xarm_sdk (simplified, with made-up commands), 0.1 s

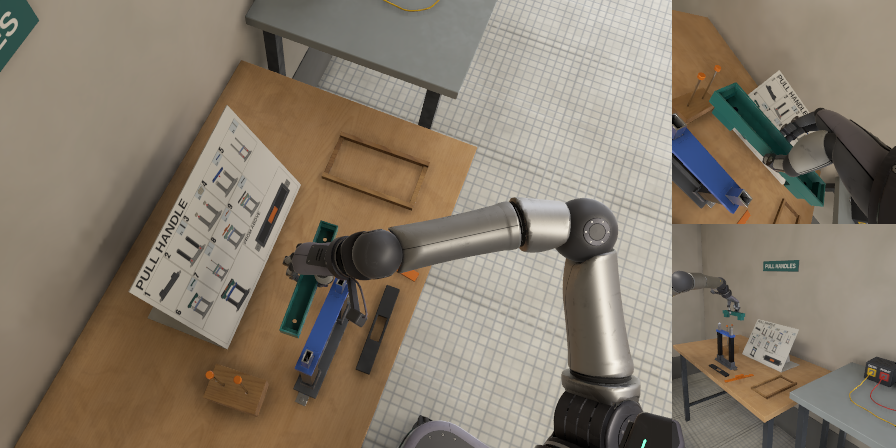R 549 -117 356, 1 0 -100, 96 29 1, 27, tips 15 22 105, 17 61 106, 4 61 106, -8 34 56. Base. Camera 353 116 1349, 20 -32 -93, -83 -56 1
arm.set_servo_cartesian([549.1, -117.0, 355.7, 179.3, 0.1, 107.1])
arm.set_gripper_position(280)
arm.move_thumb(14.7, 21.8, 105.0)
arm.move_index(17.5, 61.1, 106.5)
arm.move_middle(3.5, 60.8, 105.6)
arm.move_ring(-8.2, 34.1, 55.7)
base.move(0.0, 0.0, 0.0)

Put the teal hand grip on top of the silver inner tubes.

arm.set_servo_cartesian([549.8, -116.8, 355.5, 179.4, 0.1, 107.2])
arm.set_gripper_position(127)
arm.move_thumb(14.8, 42.3, 98.8)
arm.move_index(17.1, 50.9, 104.7)
arm.move_middle(3.8, 51.9, 102.6)
arm.move_ring(-8.2, 34.1, 56.0)
base.move(-19.8, 31.6, -2.1)
